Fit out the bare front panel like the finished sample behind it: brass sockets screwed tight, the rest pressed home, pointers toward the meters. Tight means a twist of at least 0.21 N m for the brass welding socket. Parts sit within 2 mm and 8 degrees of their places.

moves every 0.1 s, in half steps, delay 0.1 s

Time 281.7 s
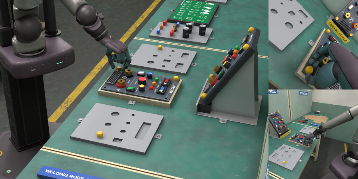C530 R482702641503600495598496479027t515525624i524568626m506568626r490541565l478539559e392594675

R542462557
R564476583501500501500
R580488601
R587494611504500501500
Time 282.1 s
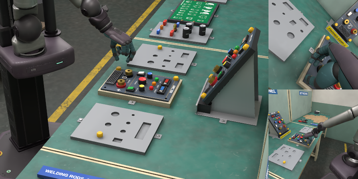C530 R487697648502600496598497480029t515525624i524569626m506569626r490541566l478539560e392594677

R590496614
R589498615
R590498617503502500500
R590498617
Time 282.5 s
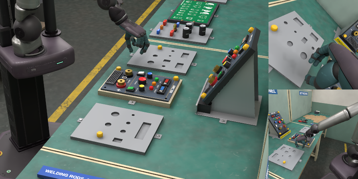C530 R503696668501600497598498480029t515525624i524569626m506569626r490541566l478539560e404595677

R590498617503500500500
R587500614503500500500
R577506601
R563514585503500500500
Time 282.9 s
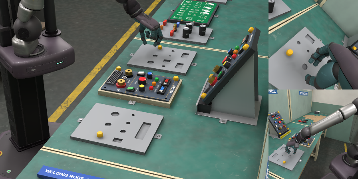C530 R518696687500600499598499480029t515525624i524569626m506569626r490541566l478539560e416599681

R544522561
R528524538
R513518518
hold
